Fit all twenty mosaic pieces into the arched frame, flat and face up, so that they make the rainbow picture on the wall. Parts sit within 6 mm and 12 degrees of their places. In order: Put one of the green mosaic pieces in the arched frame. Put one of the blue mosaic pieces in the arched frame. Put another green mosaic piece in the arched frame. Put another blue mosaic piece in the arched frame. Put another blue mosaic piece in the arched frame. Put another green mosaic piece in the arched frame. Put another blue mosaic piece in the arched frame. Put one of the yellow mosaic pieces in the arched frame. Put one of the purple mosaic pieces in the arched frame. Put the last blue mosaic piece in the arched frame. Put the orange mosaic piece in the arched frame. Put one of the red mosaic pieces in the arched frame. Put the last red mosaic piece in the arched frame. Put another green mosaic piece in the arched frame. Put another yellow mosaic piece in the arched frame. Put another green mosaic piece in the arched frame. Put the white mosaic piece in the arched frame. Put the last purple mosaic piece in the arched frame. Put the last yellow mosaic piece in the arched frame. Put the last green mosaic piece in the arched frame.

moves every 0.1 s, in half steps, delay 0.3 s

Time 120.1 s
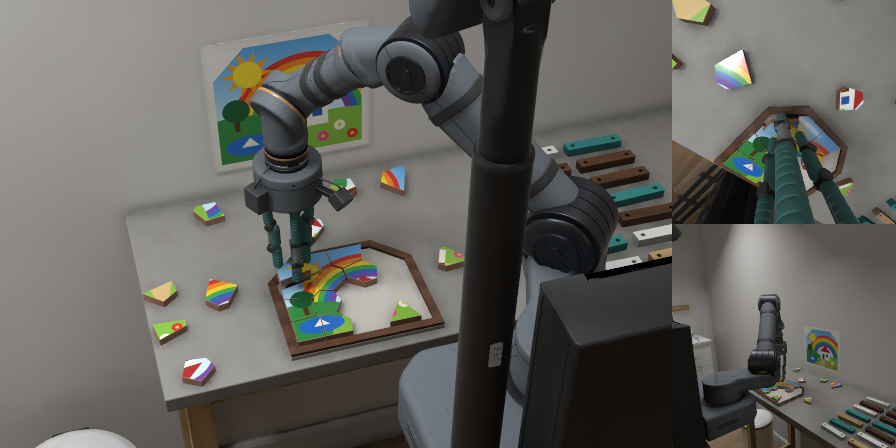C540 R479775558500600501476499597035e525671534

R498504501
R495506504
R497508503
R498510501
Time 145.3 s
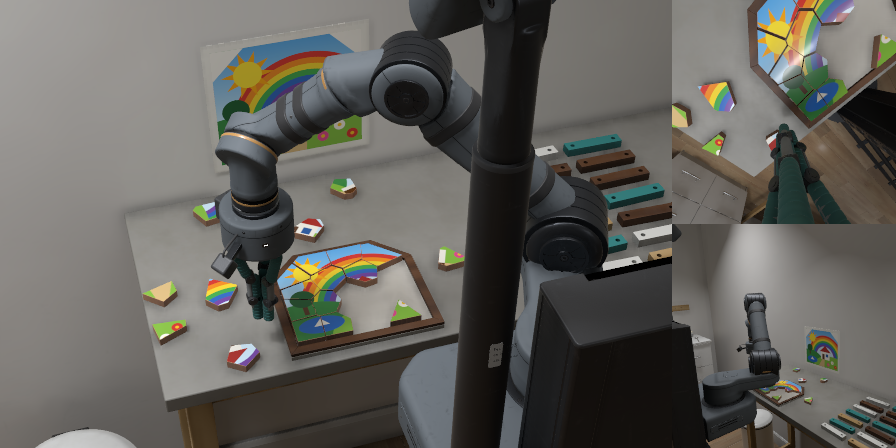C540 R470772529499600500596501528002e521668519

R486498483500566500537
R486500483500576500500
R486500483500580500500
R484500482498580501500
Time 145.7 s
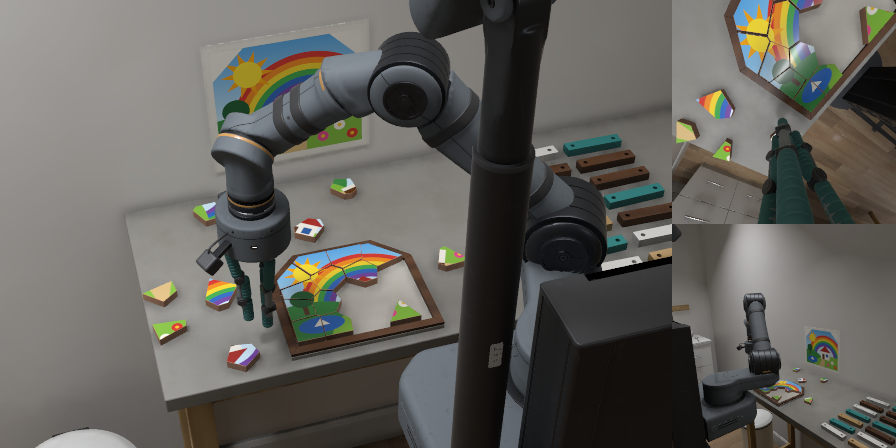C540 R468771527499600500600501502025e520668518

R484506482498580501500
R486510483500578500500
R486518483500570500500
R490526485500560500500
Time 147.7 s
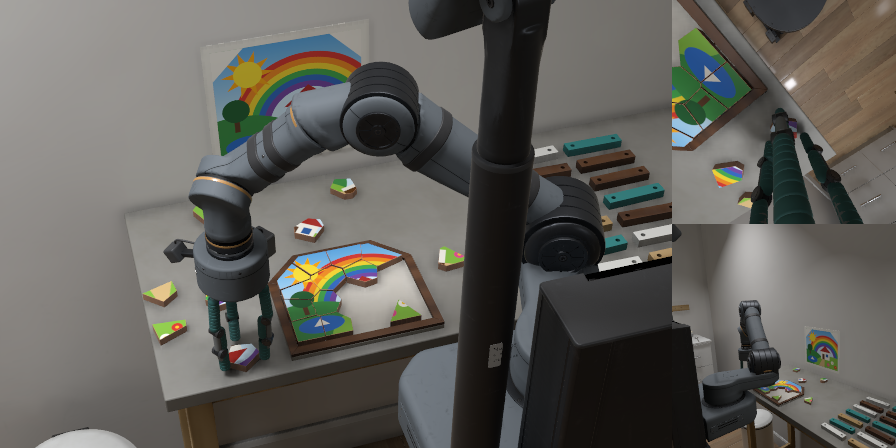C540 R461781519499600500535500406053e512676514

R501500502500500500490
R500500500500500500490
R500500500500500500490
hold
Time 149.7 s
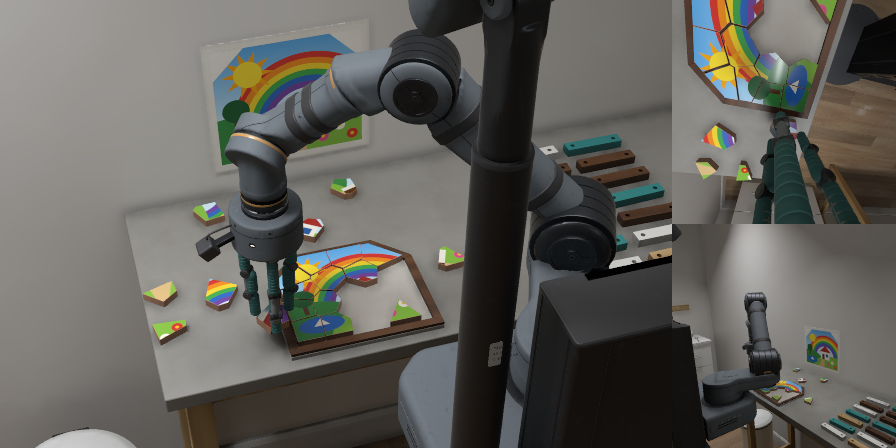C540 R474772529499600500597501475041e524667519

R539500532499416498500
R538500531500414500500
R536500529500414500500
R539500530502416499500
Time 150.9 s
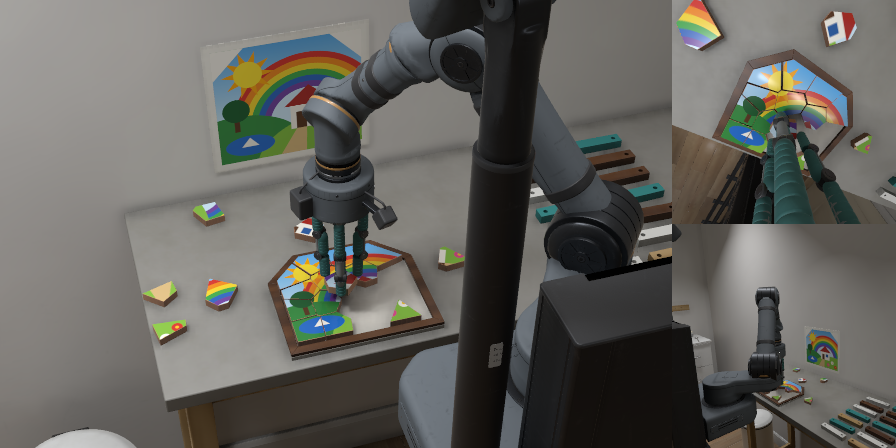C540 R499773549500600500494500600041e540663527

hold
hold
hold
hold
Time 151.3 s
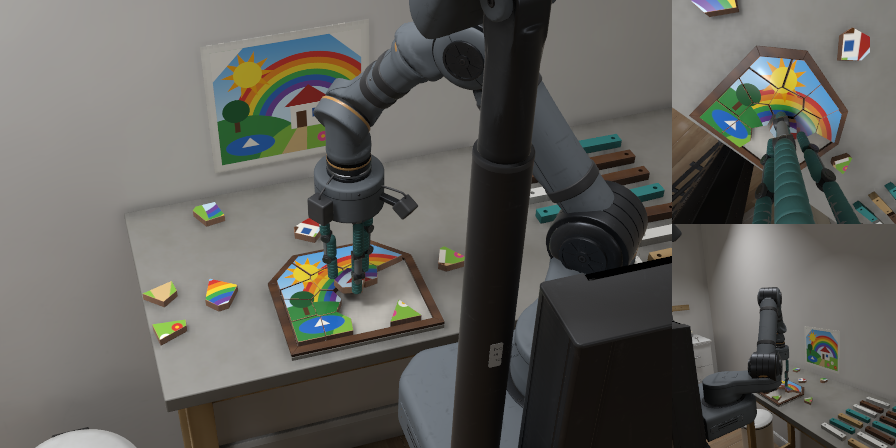C540 R502775552500600500470500595041e542663529

R500502500500498500500
R499504498
R499508498
R499510498
R502510499
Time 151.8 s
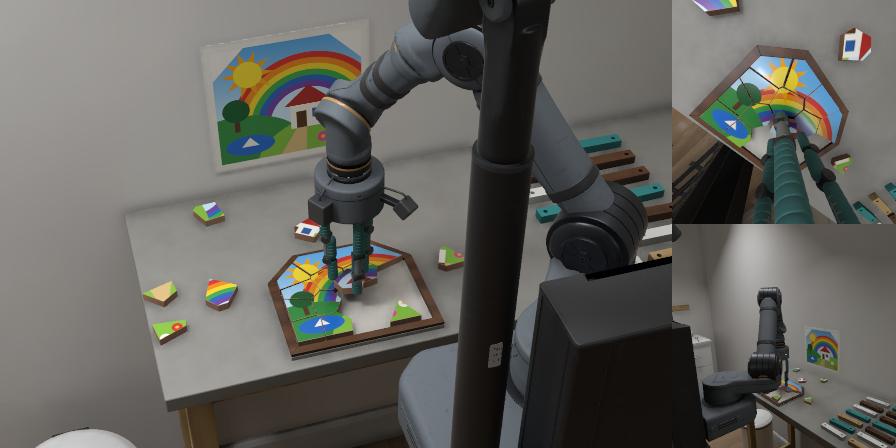C540 R502775552500600500469499595041e541663529

R501508502
R500508500
R500508500500500500508
R500506500
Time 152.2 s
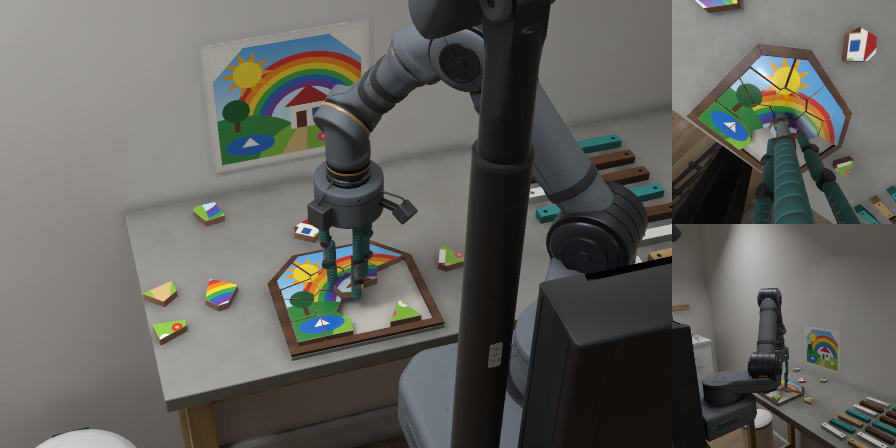C540 R501777551500600500469500595041e540664529

R500502503
hold
hold
hold
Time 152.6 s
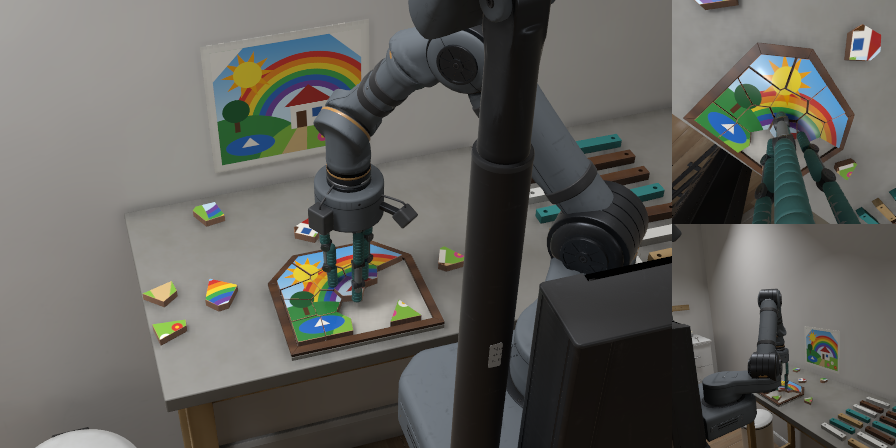C540 R502779551500600500469500595041e540665530

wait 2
R500500500500502500510
R500500500500502500506
R500500500500500500500
hold
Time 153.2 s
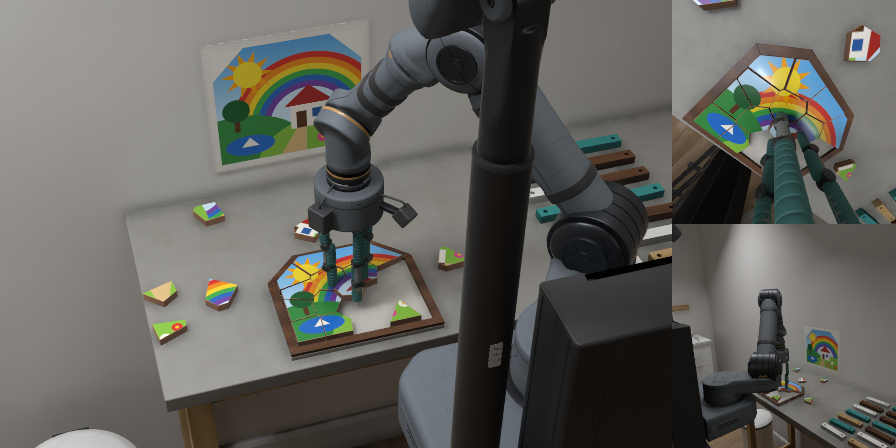C540 R501779552500600500469500595042e540665530

R500494500
R500482500
R501470507500502500503
R499462520500508500500
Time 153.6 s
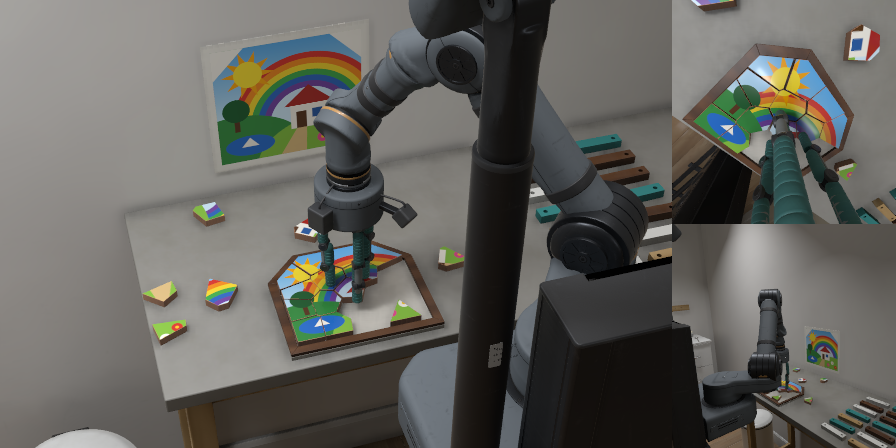C540 R501779552500600500470500595048e540665530

R497466542500516500500
R497480569500528500500
R496492593500538500500
R497498612500544500500
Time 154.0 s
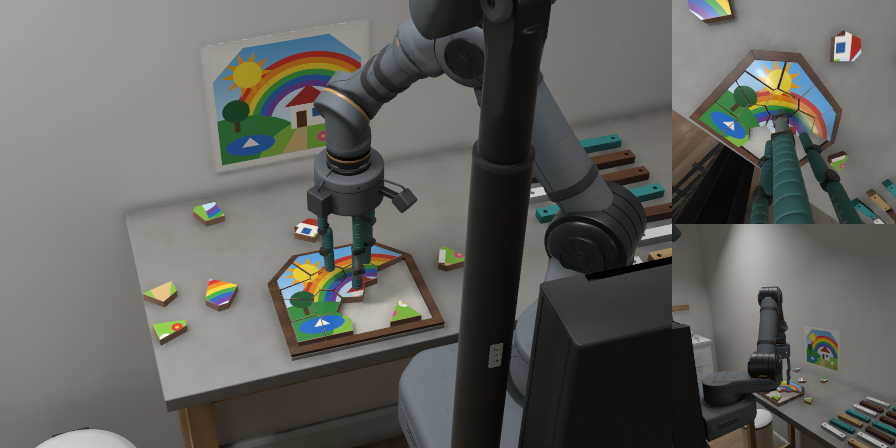C540 R501772555499600500474499596051e542662530

R495500622503546500500
R494500624503548500500
R494504624503550500500
R496508626503550500500
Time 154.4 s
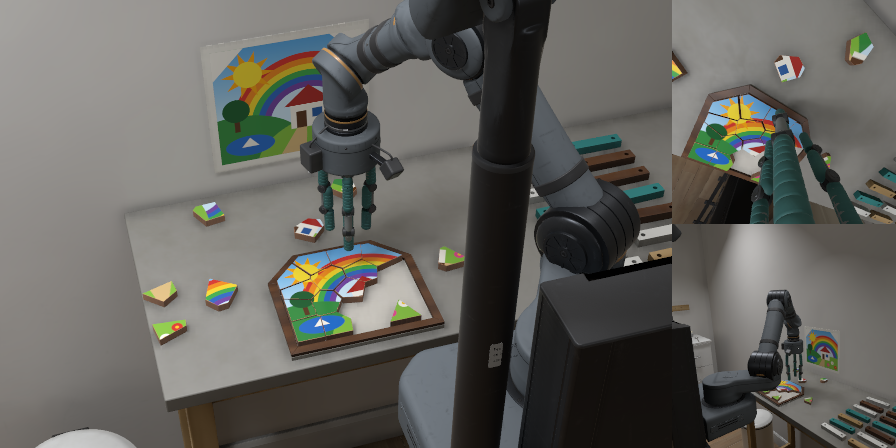C540 R501770576500600500502500600051e540666539

R496516617504546502500
R496526605504540502500
R497530582503532500500
R496528556503522500500
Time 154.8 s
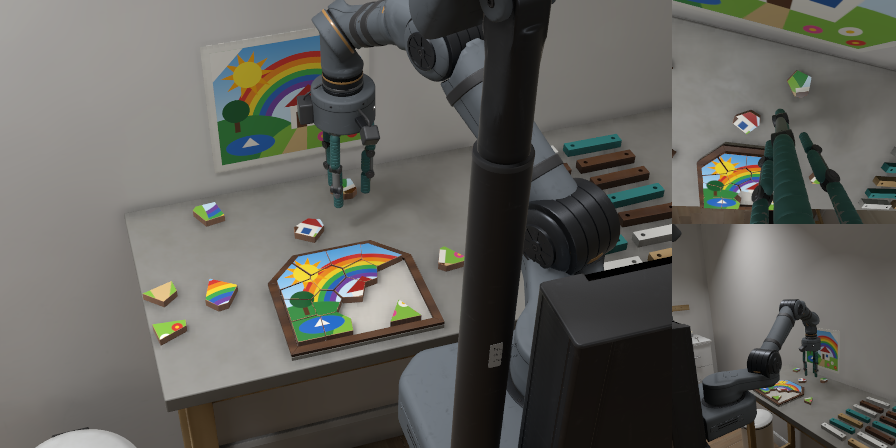C540 R500771602500600500538500592051e535677555

R495518531504512502500
R498506513
hold
hold
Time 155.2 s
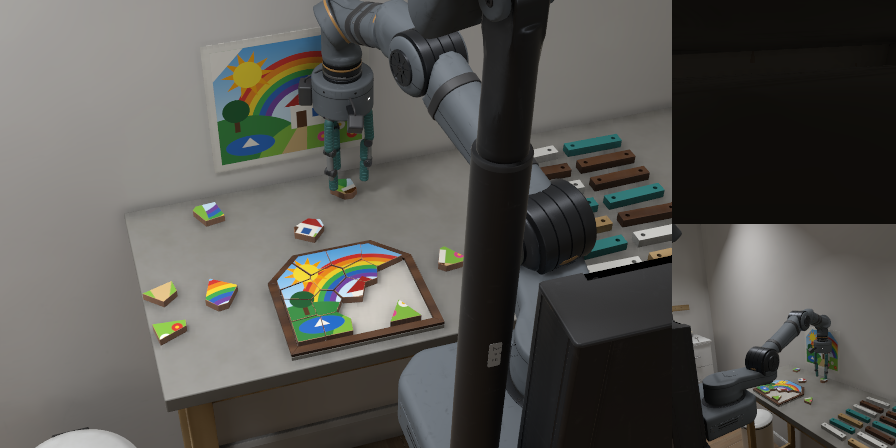C540 R500777617500600500557500582051e530691566

hold
hold
R499510498
R499518498
R497520500e501518504
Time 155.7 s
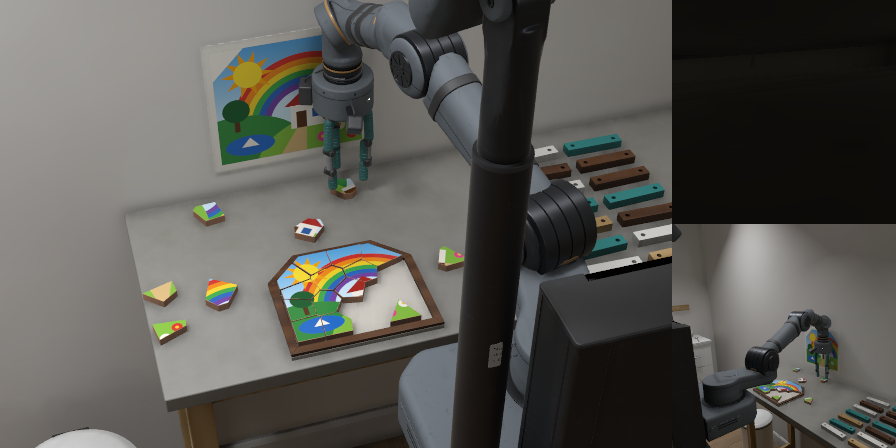C540 R500777618499600502558499582051e530692567

R498516501
R500512500
R499508498500500500460
R500502500500500500460
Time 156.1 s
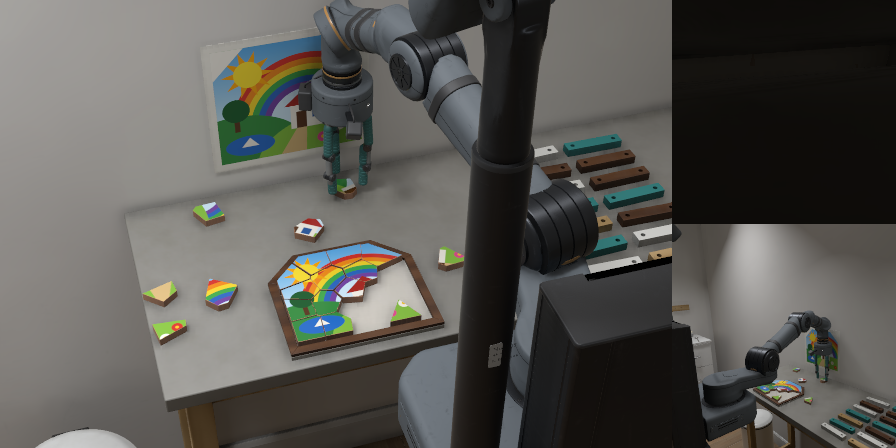C540 R500780618499600502558499582051e530693567

R501500502500500500460
R501500502500500500460
R500500500500500500460
hold
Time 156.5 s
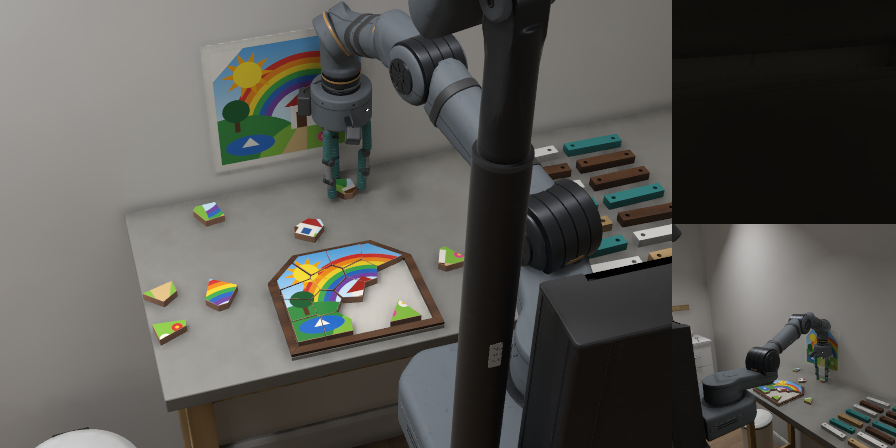C540 R500782618499600502558499582046e530695567

hold
hold
R500498500
R500486500
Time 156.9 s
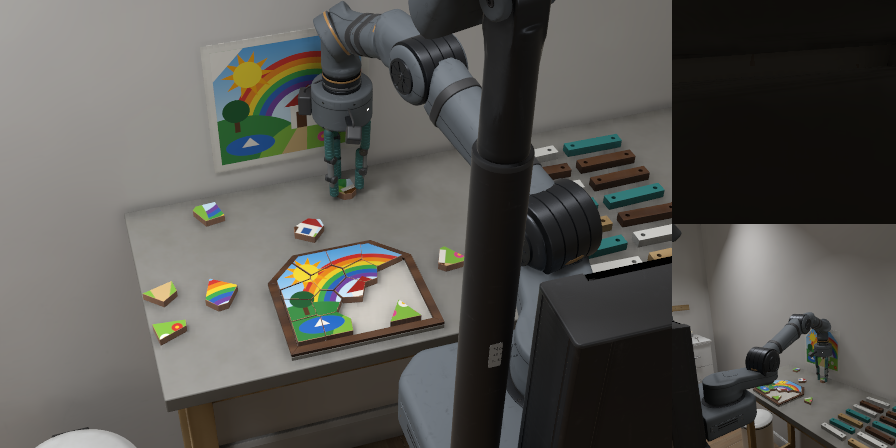C540 R500782618499600502558499582039e530695568

R500472500500498500500
R501460492500496500500
R500456482499492498500
R502466456499480498500
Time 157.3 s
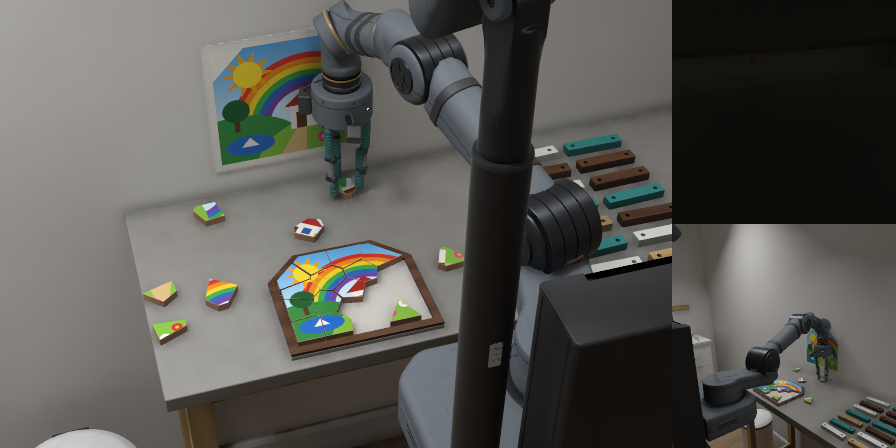C540 R500781618499600502558499582039e530694567

R502482429500468500500
R505492403498456501500
R506496386497446500500
R506500376496442498500
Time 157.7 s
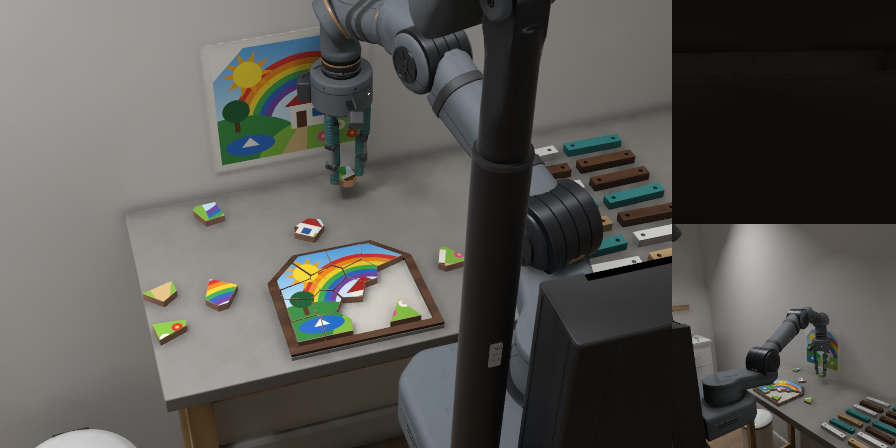C540 R500773614500600502551499586039e532687564

R504500374497442497500
R506500376497442500500
R506500376497442500500
R506504376496442498500
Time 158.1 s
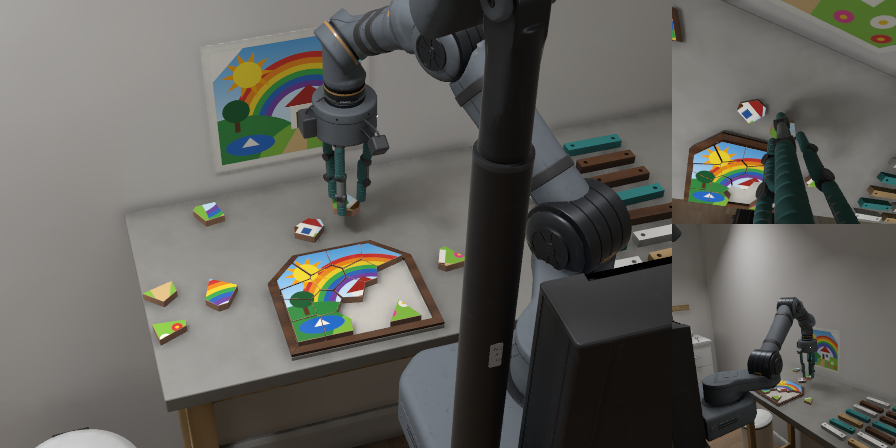C540 R500772594499600502521498598039e538673549

R505506378497442497500
R505510390499448498500
R505514405497456500500
R503514434497468500500e500502473
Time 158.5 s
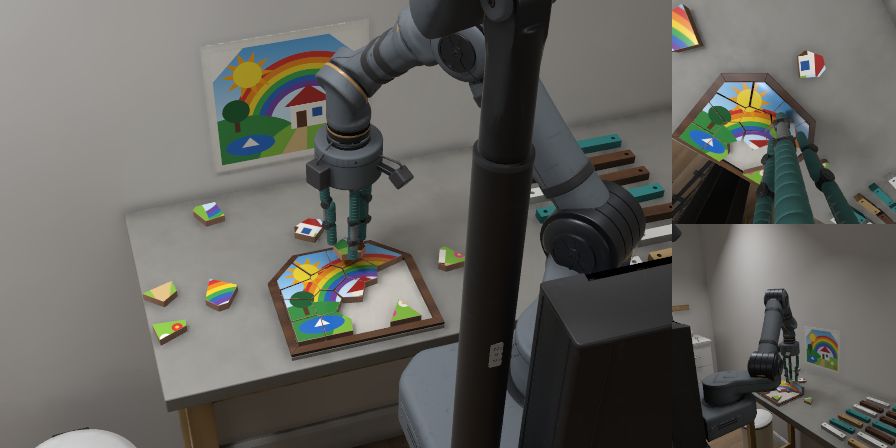C540 R501772564498600502472498596039e542664534

R500512460497480500500
R500506482
hold
R500500500500500500500
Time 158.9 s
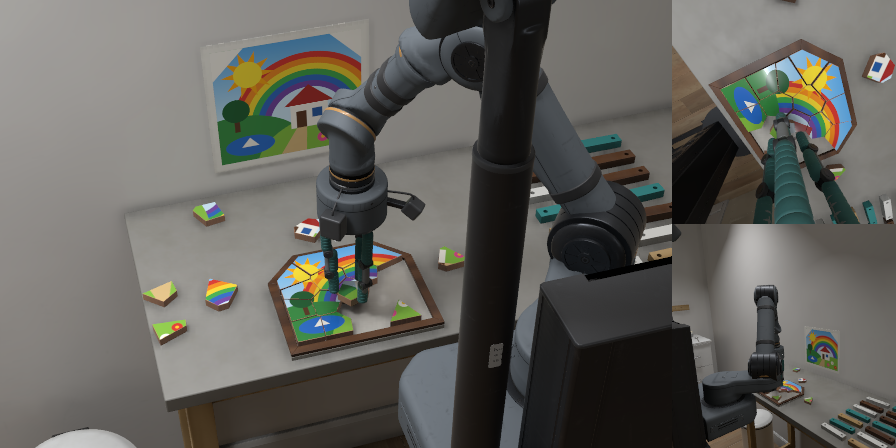C540 R502774544498600501442498581039e543661524

hold
hold
R498502501500498500500
R497506503
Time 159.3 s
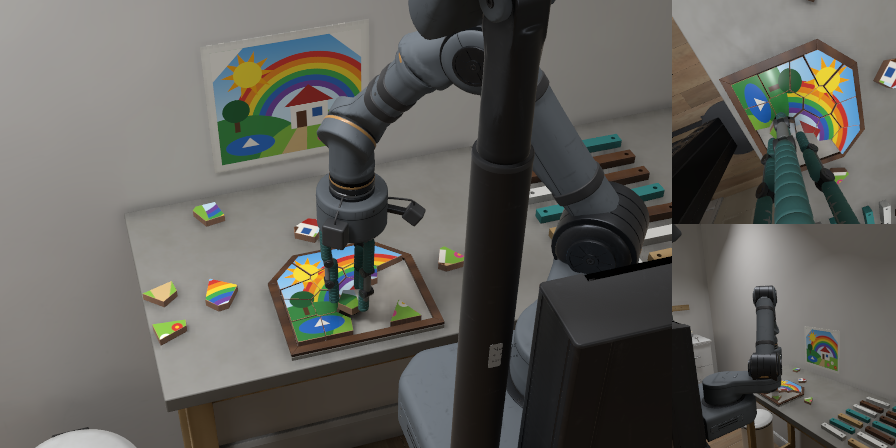C540 R502775541498600500439499579039e543661524

R498508501500498500500
R500508500
R500508500
R500508500
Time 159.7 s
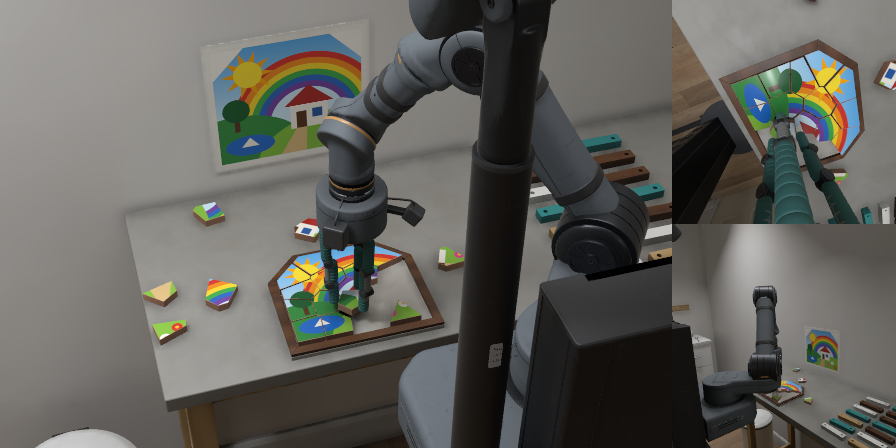C540 R502776541498600500438499578039e543662524

R500508500
R500508500500500500508
R500506500
R498502501
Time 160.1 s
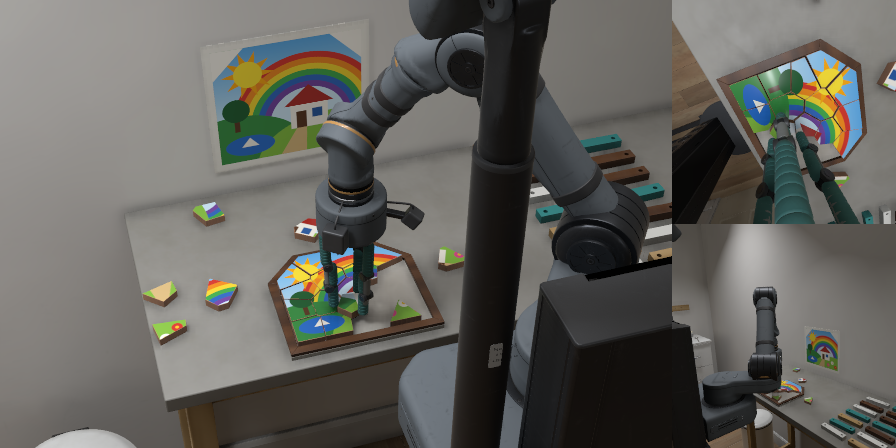C540 R502777542499600500438499578039e542662524

hold
hold
hold
hold
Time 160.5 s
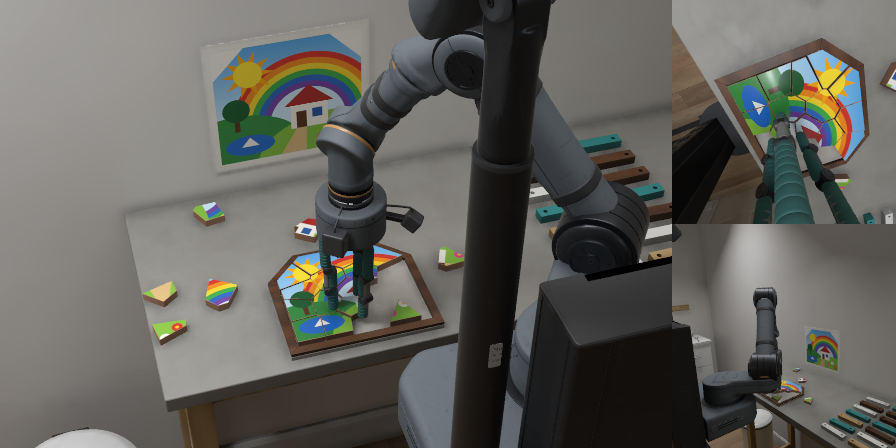C540 R501779542498600500438499578039e541663524

hold
R500500500500502500510
R500500500500502500506
R500500500500500500500
hold
R500494500
R500482500
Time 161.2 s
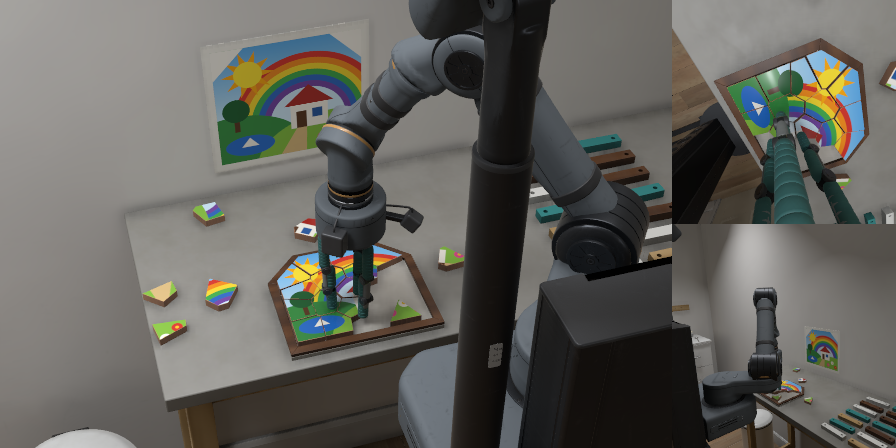C540 R501779542498600500438499579045e541663525

R493470501500502500500
R479460503500506500510
R453464507500514500504
R424478510500524500500
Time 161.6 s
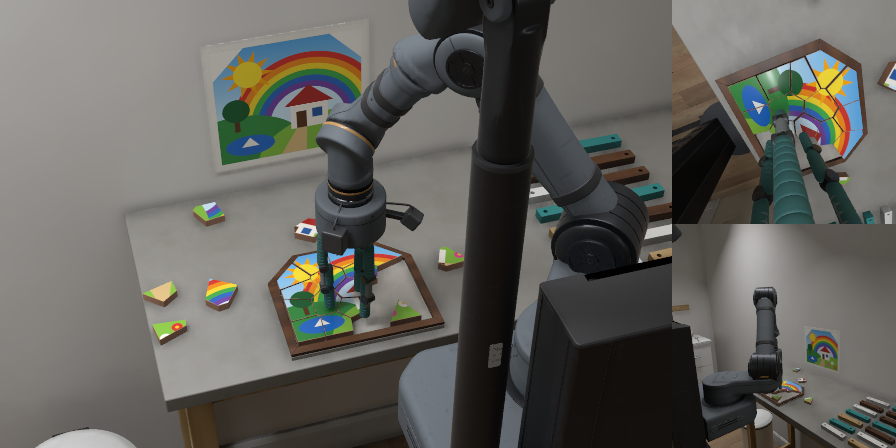C540 R501777542499600500438499579049e542662524

R397492516499534498500
R378500519500540497500
R368502519502542499500
R365502519501542502500
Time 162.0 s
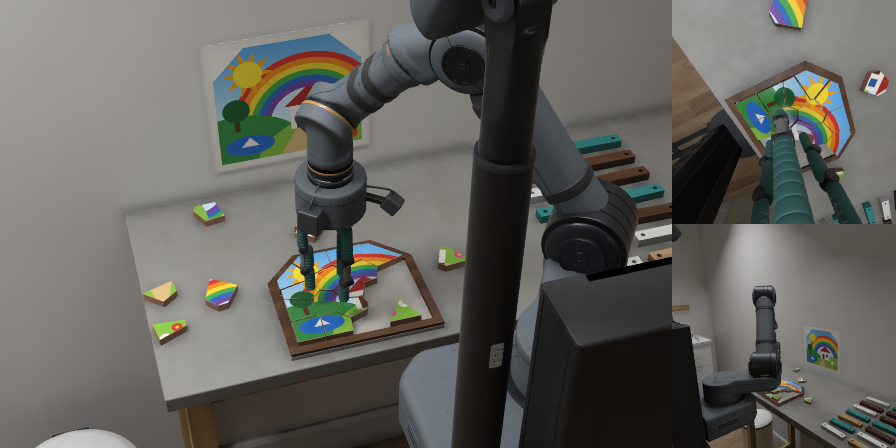C540 R492770543498600500447499585049e538662524

R365504519501542502500
R364508520501542502500
R371518520503540503500
R385528518503536503500
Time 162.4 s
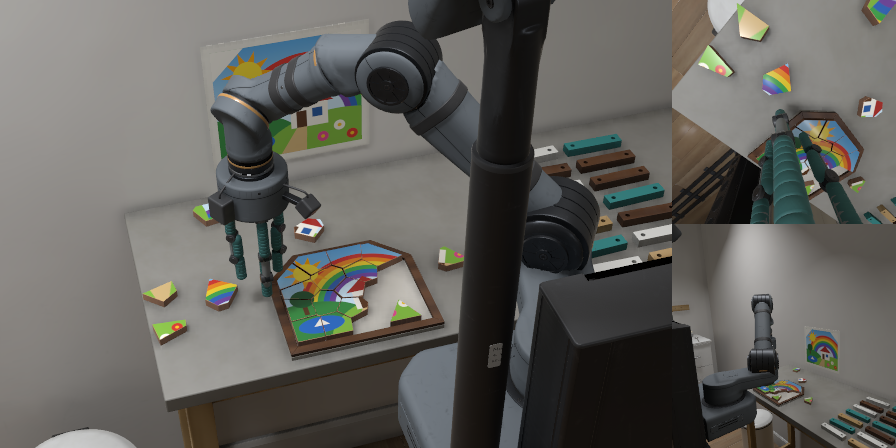C540 R464770547500600500475500597049e515671528

R411530514503528503500
R440526510503518503500
R467518508503510503500
R487508506
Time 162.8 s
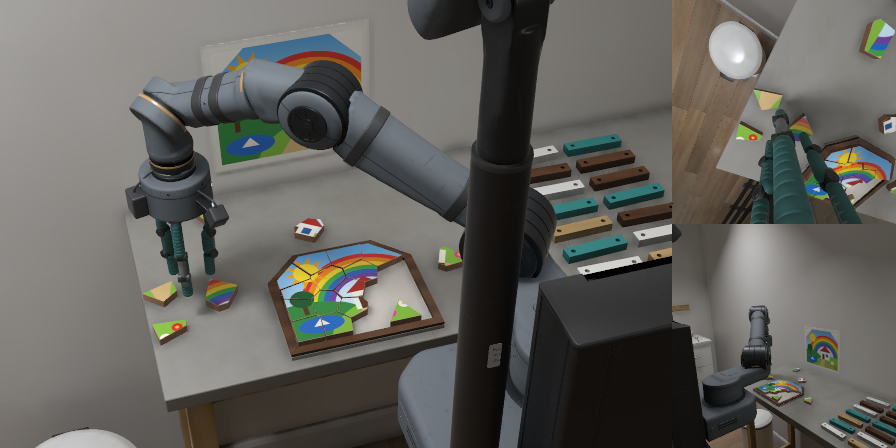C540 R438773551500600499505501600049e491686529

hold
hold
R500500500500500500500
hold
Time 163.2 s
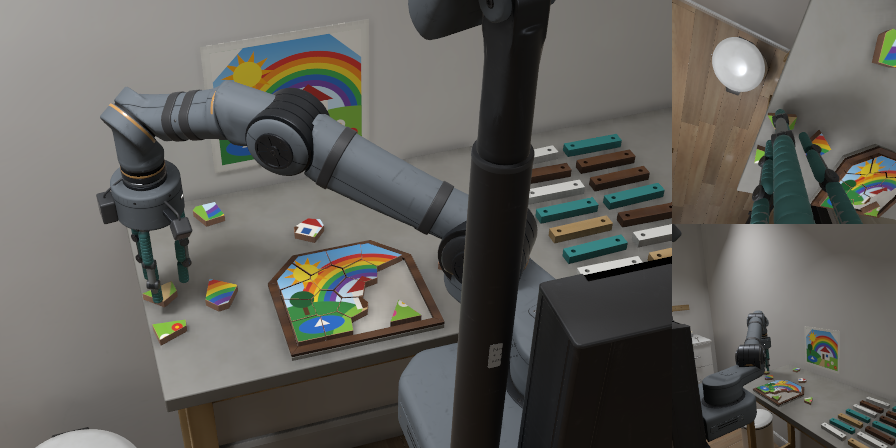C540 R429777552500600500514500599049e483694529

hold
R498508501
R498518501
R498520501
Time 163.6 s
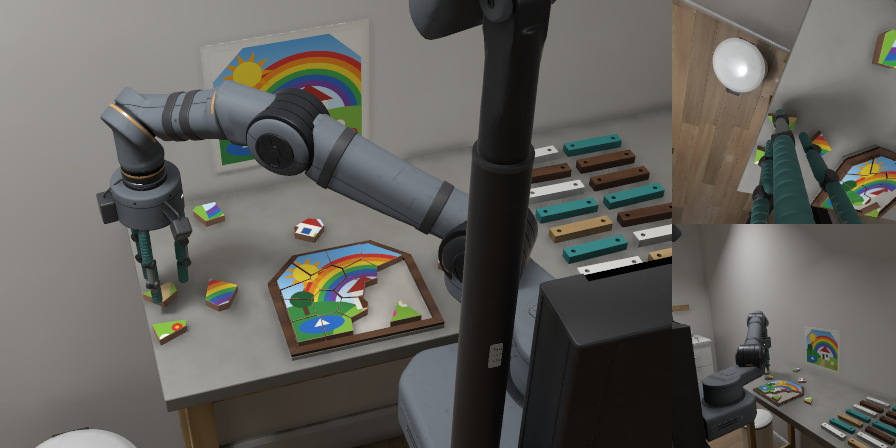C540 R429777552499600500514500599049e483694529

R500516500
R500510500
R500508500500500500460
R500504500500500500460
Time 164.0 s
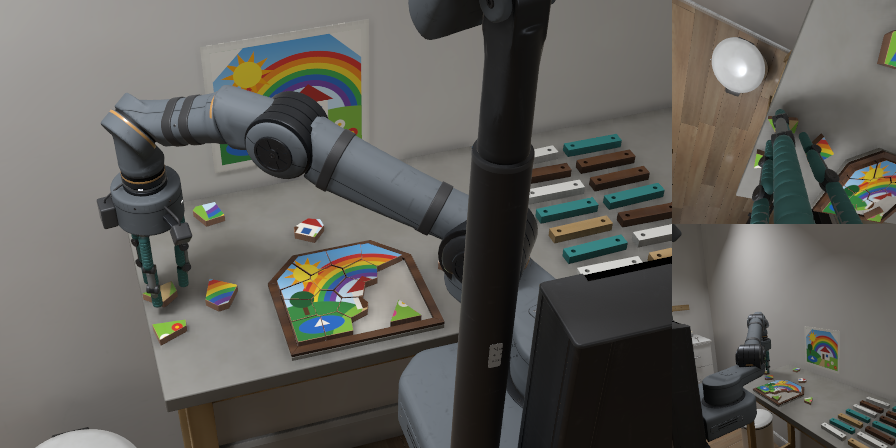C540 R429780552499600500514500599049e483696529

R500500500500500500460
R500498500500500500460
R500500500500500500462
hold
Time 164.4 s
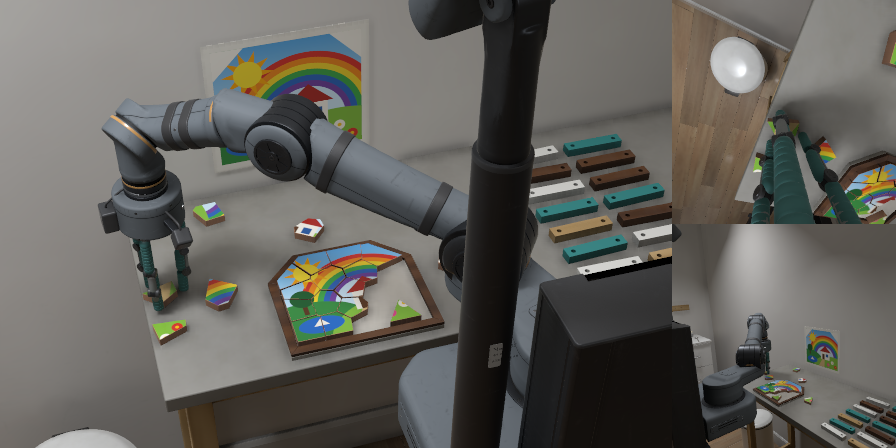C540 R429782552500600500514500599044e483696529

R500500500
hold
R500496500
R500486500
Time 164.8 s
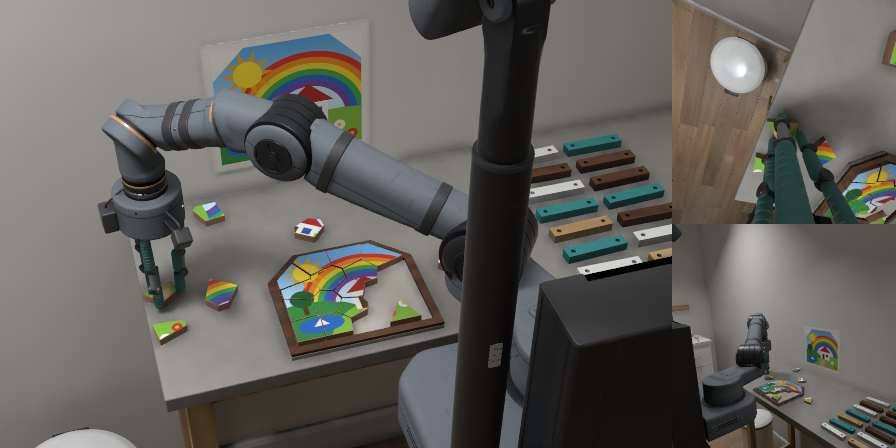C540 R429782552500600500514500599037e483696529

R500472500
R504460499500504500500
R510456496500512500500
R524468495500530500500e525476502
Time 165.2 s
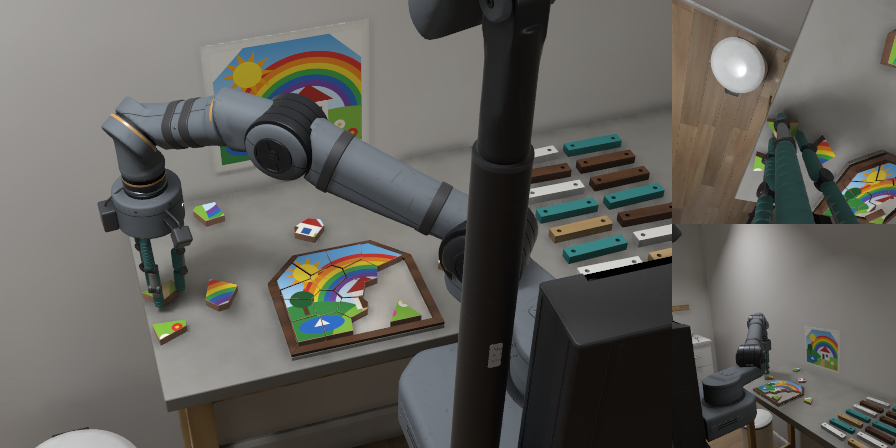C540 R429781552499600500514500599036e483696529

R537482491500548500500
R553492491500566500500
R562498486499578498500
R568500483499584498500
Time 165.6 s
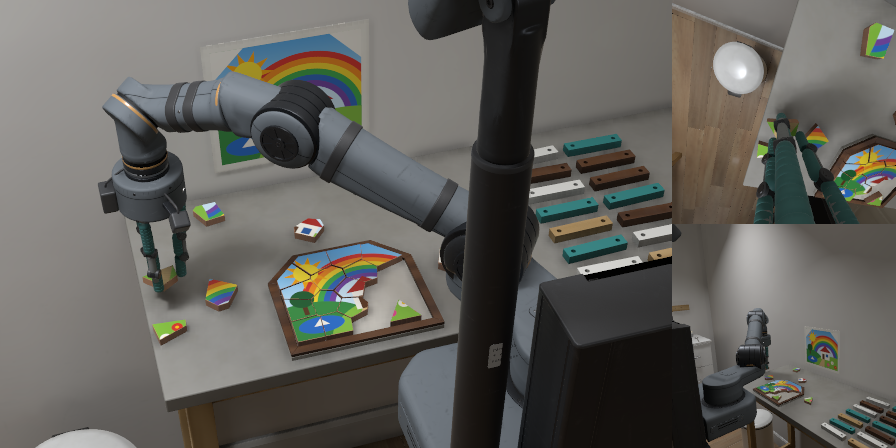C540 R430773552499600501521500598036e486690529

R568500483497586500500
R569500485498586501500
R568500483499586498500
R568500483499584498500
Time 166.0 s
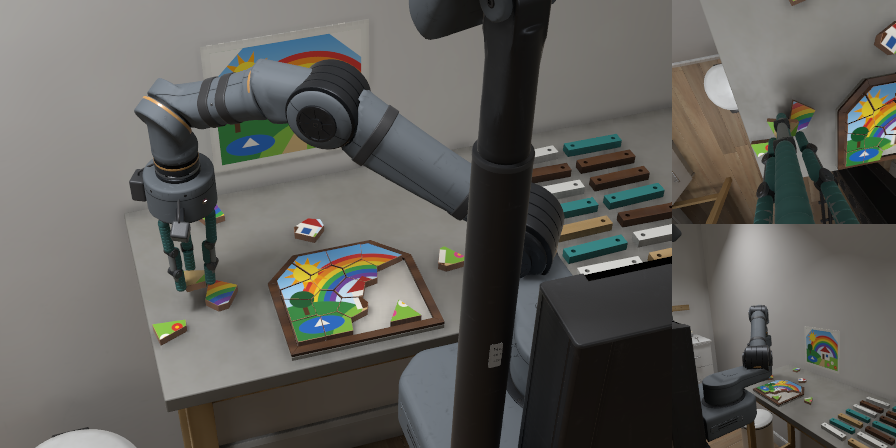C540 R444772549499600501572500569036e498683529

R566500485499584498500
R566498485499586498500
R566498485499586498500
R566500485500586500500e559480488
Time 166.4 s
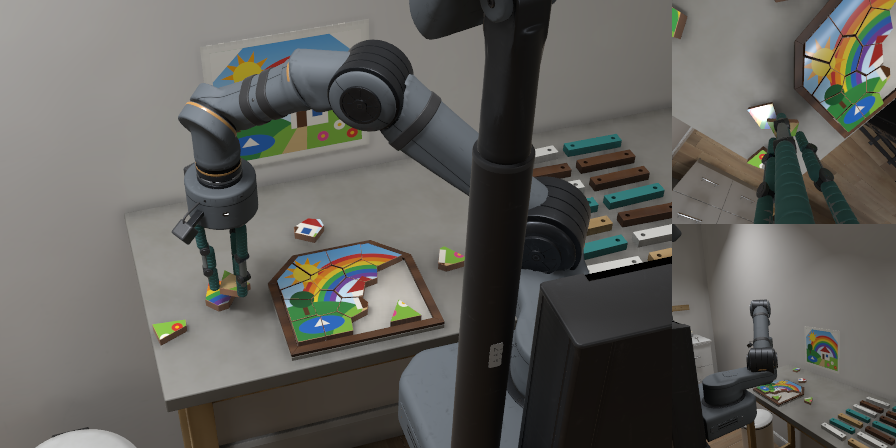C540 R456772546499600501598501520036e511675527

R566500485500586500500e559486488
R568500483499586498500e553482488
R568500483499586498500e550478491
R566500485499586498500e552480487
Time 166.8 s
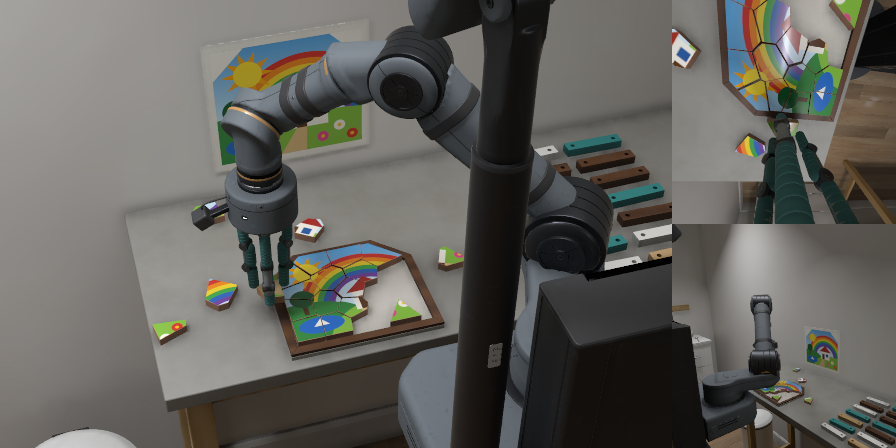C540 R473772542499600501587501451036e523670525

R566498485499586498500
R566502485499586498500
R565506486499584498500
R559510486499576498500
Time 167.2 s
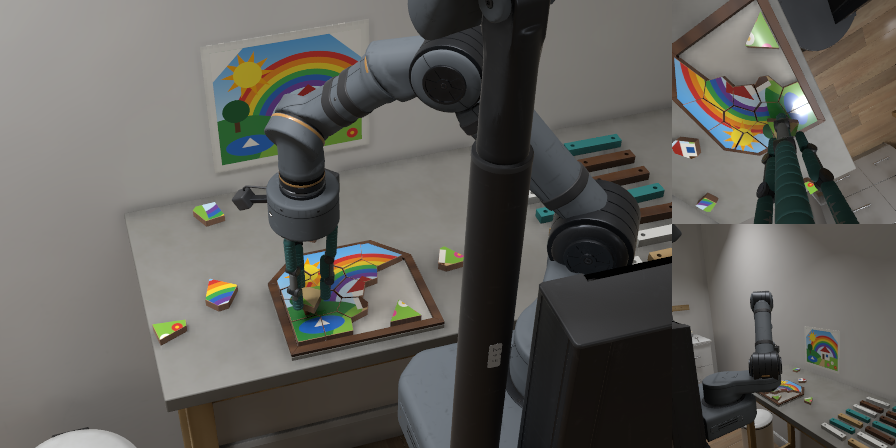C540 R485772539499600501547501412036e535666522

R552514487500566500500
R537514491500548500500
R522510494499530498500e521516487
Re515524487
